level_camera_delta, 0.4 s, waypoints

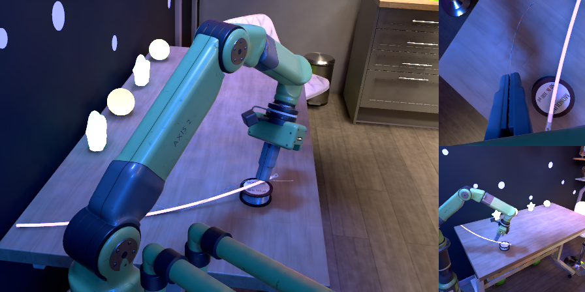R 110 538 792, -23 91 -35, -73 8 68, 0. Camera 1512, 2 50 87, 100 -4 0

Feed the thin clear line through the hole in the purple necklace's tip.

R500491510489483512501
